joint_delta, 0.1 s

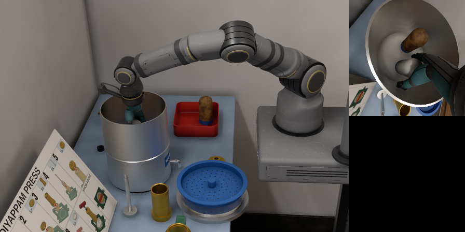R joints -39 50 -45 79 28 67 102, 548 75 935, 17 46 -87, -29 -82 -49, 81, tips 11 17 106, 21 112 91, 4 115 97. Torso joints 582. Base. Camera 237 1311 1780, 12 -84 -53, -99 -11 -5

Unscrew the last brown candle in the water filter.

R500500500500500500500499t496500500i500500500m500500500 B500500500
